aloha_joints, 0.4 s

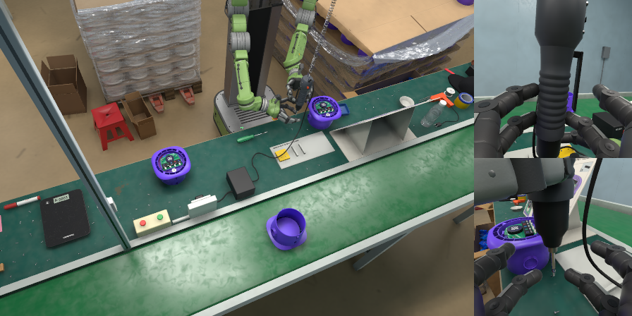R joints 15 -16 60 35 107 -93 20, 565 -81 124, 42 88 -22, 90 -43 -1, 86, tips 18 -51 147, 18 51 147, -18 21 147, -18 -22 147. L joints -38 -36 62 59 47 26 33, 559 -78 234, 93 -34 15, -35 -93 6, 60, tips 19 53 148, 18 -23 147, -18 -24 145, -18 20 146. Torso joints 682. Base. Camera 1423 -847 1400, -47 27 -84, 38 92 8
[-0.661, -0.626, 1.083, 1.033, 0.812, 0.449, 0.583, 0.48, 0.019, 0.053, 0.148, 0.018, -0.023, 0.147, -0.018, -0.024, 0.145, -0.018, 0.020, 0.146, 0.267, -0.274, 1.053, 0.611, 1.862, -1.624, 0.351, 0.68, 0.018, -0.051, 0.147, 0.018, 0.051, 0.147, -0.018, 0.021, 0.147, -0.018, -0.022, 0.147, 0.682, 0.000, 0.000, 0.000]

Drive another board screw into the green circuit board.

[-0.672, -0.747, 1.251, 1.011, 0.961, 0.510, 0.402, 0.36, 0.019, 0.054, 0.148, 0.018, -0.011, 0.143, -0.018, 0.022, 0.118, -0.018, -0.030, 0.112, 0.267, -0.276, 1.054, 0.613, 1.862, -1.624, 0.350, 0.69, 0.018, -0.051, 0.147, 0.018, 0.051, 0.147, -0.018, 0.021, 0.147, -0.018, -0.021, 0.147, 0.682, 0.000, 0.000, 0.000]
